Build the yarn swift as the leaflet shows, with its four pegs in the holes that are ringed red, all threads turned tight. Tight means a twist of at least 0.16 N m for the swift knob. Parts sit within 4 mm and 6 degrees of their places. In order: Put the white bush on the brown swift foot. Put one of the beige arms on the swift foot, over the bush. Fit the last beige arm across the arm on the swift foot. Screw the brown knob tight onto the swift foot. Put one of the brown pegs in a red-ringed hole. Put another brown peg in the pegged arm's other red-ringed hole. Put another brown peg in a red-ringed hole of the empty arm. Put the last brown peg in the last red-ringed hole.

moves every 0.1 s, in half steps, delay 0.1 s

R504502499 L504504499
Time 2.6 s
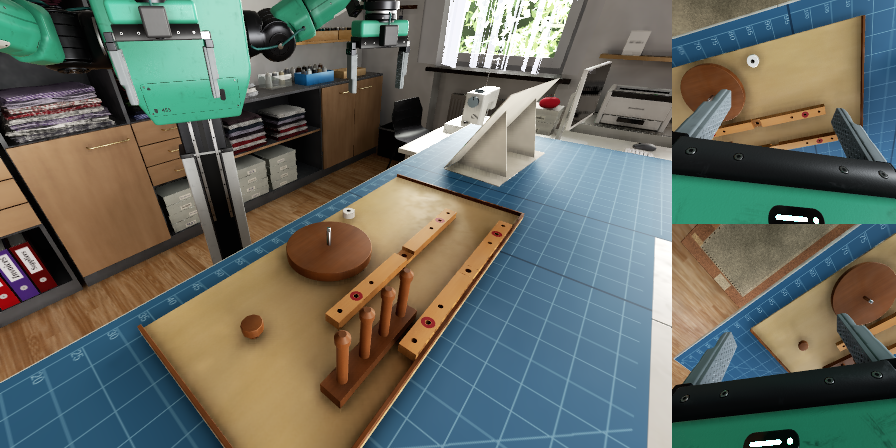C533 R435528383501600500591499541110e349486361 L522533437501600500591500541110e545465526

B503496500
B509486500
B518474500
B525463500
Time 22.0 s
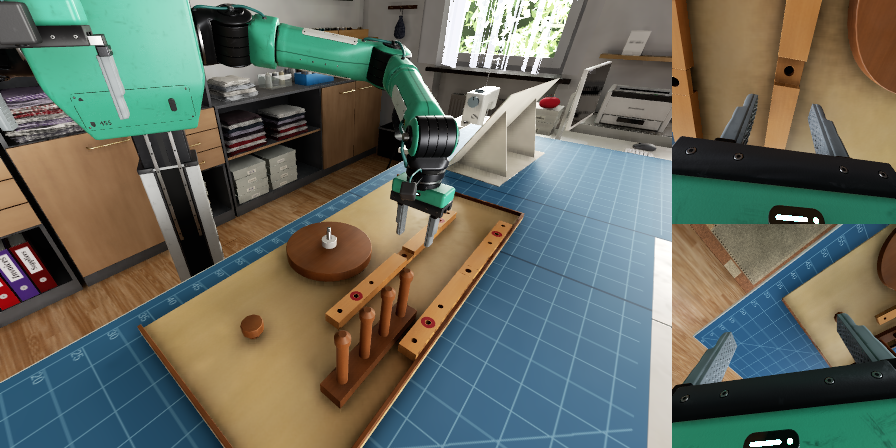C533 R415528350501600500591499541110e328486329 L541598384500600500425500566056e536528474

L504538499
L504542499
L502530499
L502516499
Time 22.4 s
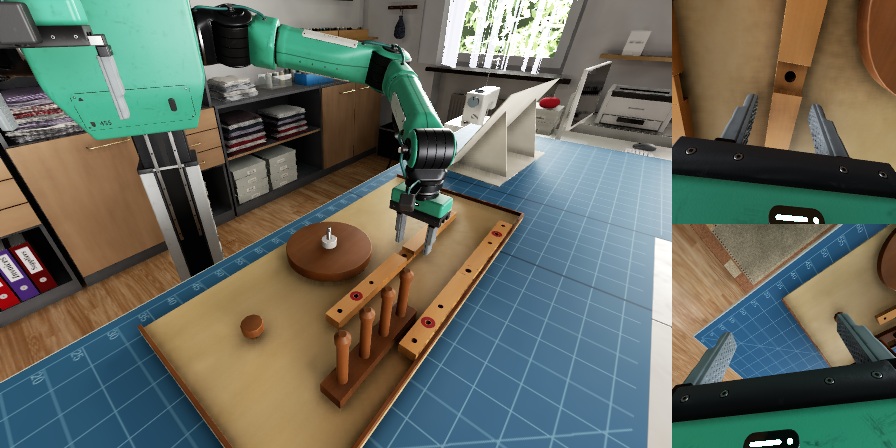C533 R415528350501600500591499541110e328486329 L541604384500600500425500566056e536530473

hold
hold
L505502497500500500466
hold
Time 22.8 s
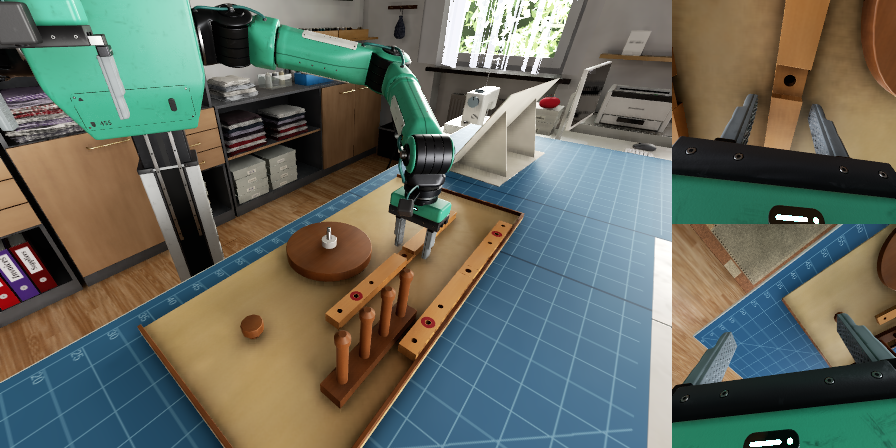C533 R415528351501600500591499541110e328486329 L541606384500600500425500566056e536531473

L502504499
hold
hold
hold
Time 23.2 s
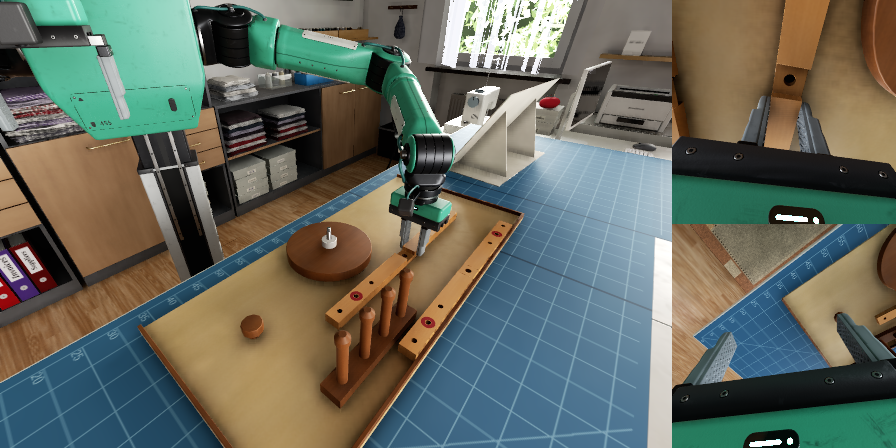C533 R415528350501600500591499541110e328486329 L541606384500600500425500566029e536531473

L502494499
L502480499500502500500
L493452496500508500500
L480432497500518500500e507464512
L464430496500532500500
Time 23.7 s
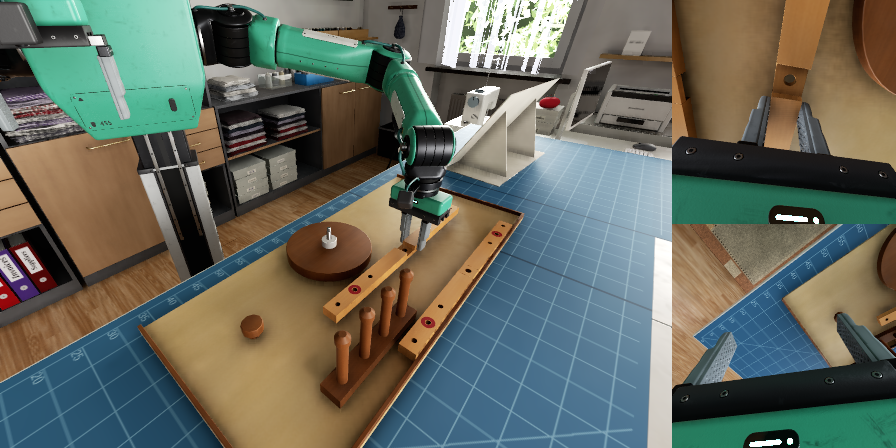C533 R415528350501600500591499541110e328486329 L540600383500600500427500568029e536529474

L448440494499544502500
L441464494499550502500
L441490494499550502500
L441502494501550502500
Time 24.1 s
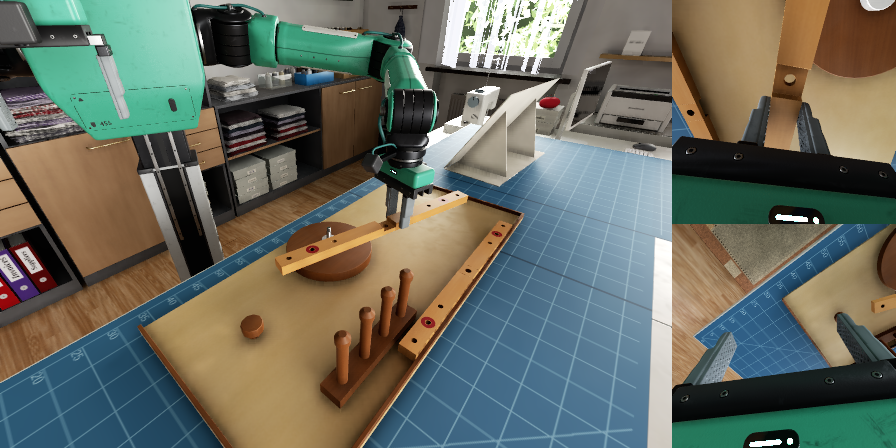C533 R415528351501600500591499541110e328486329 L529587383501600500451501587029e537524475

L441504494502550501500
L441504494500550500500
L439502494499552502500
L443502495499550502500
